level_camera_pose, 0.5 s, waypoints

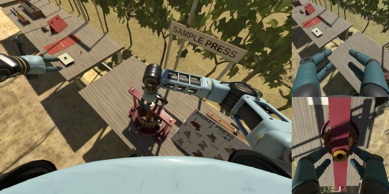R 24 532 281, -1 100 0, -68 0 -74, 50, tips 18 -33 131, 19 33 131, -19 33 131, -19 -33 131. L -420 345 381, -4 64 76, 100 0 5, 40, tips 19 28 131, 19 -28 131, -19 -28 131, -19 28 131. Base. Camera 824, 0 86 52, 100 0 0
R506633320499600500432500426050t500500500i500500500m500500500r500500500 L395586345496564576600500505040t500500500i500500500m500500500r500500500 B500500500

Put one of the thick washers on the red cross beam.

R531619333502600499451500413037t500504501i500495500m500495500r500505500 Lt500499500
